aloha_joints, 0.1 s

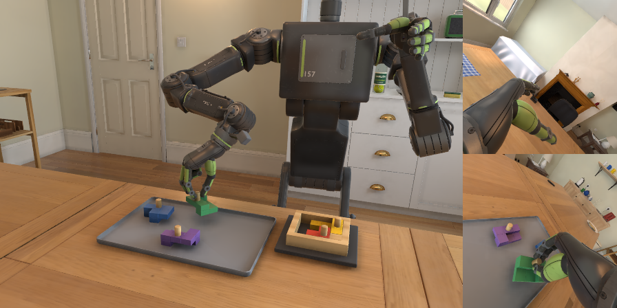R joints 54 47 -76 106 28 -103 116, 474 -293 845, 2 -4 -100, 49 -87 5, 7, tips 15 36 124, 23 58 124, 6 57 125, -10 43 56, -22 42 51. L joints 42 13 -17 137 6 -91 104, 506 106 1238, 68 -71 -18, -73 -69 -2, 96, tips 15 12 123, 21 -106 124, 4 -106 125, -13 -107 122, -28 -104 102. Torso joints 448. Camera 1300 -6 1226, -93 -22 -30, -24 97 2
[0.725, 0.223, -0.303, 2.388, 0.111, -1.588, 1.807, 1.00, 0.015, 0.012, 0.123, 0.021, -0.106, 0.124, 0.004, -0.106, 0.125, -0.013, -0.107, 0.122, -0.028, -0.104, 0.102, 0.949, 0.814, -1.329, 1.845, 0.489, -1.791, 2.020, 0.07, 0.015, 0.036, 0.124, 0.023, 0.058, 0.124, 0.006, 0.057, 0.125, -0.010, 0.043, 0.056, -0.022, 0.042, 0.051, 0.448]

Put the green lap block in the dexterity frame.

[0.725, 0.223, -0.303, 2.388, 0.110, -1.587, 1.807, 1.00, 0.015, 0.012, 0.123, 0.021, -0.106, 0.124, 0.004, -0.106, 0.125, -0.013, -0.107, 0.122, -0.028, -0.104, 0.102, 0.985, 0.833, -1.306, 1.902, 0.513, -1.826, 1.968, 0.00, 0.016, 0.044, 0.121, 0.023, 0.054, 0.124, 0.006, 0.053, 0.123, -0.010, 0.044, 0.055, -0.021, 0.041, 0.051, 0.448]
